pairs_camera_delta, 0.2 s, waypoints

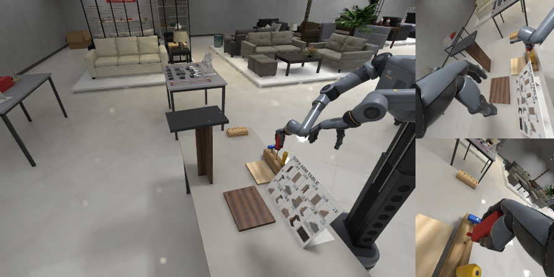R 495 23 1479, 0 81 59, -3 -59 81, 35, tips 7 21 122, 26 70 124, 6 76 125, -14 65 121. L 489 14 882, 2 83 56, 71 38 -59, 72, tips 16 -2 124, 28 -91 125, 6 -91 125, -17 -91 121. Base. Camera 1799, -1 -83 -56

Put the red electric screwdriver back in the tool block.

R: position x=+1 y=+4 z=+2 grip=-15 thumb thumb_x=+13 thumb_y=+46 thumb_z=-20 index index_x=-2 index_y=-27 index_z=-11 middle middle_x=+0 middle_y=-19 middle_z=-6 ring ring_x=+0 ring_y=-4 ring_z=-1 | L: position x=+0 y=+0 z=+0 grip=+1 thumb thumb_x=+0 thumb_y=+0 thumb_z=+0 index index_x=+0 index_y=+0 index_z=+0 middle middle_x=+0 middle_y=+0 middle_z=+0 ring ring_x=+0 ring_y=+0 ring_z=+0 | base forward=+0 left=+0 turn_left=+0.0
